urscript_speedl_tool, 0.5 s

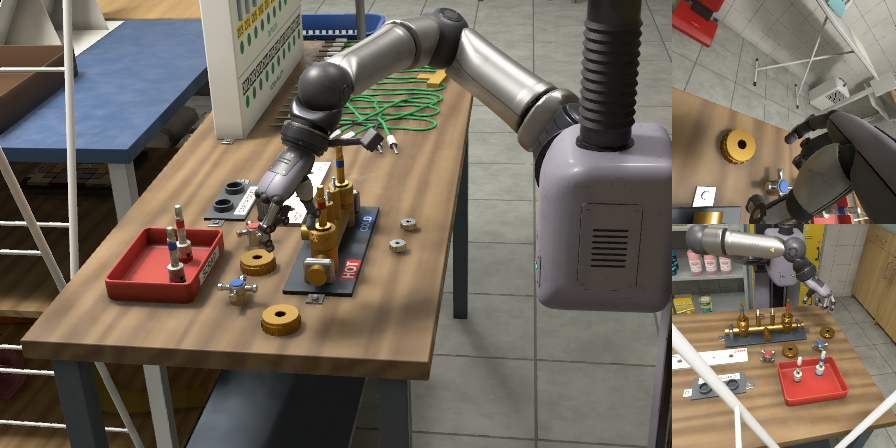R -94 585 1152, 1 100 1, -69 1 -73, 42, tips 13 2 99, 13 77 100, 6 36 62, -8 34 55. Base. Camera 1495, -3 44 90, 100 6 0

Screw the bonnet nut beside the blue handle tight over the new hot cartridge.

speedl(in_tool([0.012, 0.064, 0.083, 0.00, 0.00, -0.78]), a=5)
rq_move(121)
set_thumb([0.000, 0.000, 0.000])
set_index([0.000, 0.000, 0.000])
set_middle([0.000, 0.000, 0.000])
set_ring([0.000, 0.000, 0.000])
set_base([0.000, 0.000, 0.000])
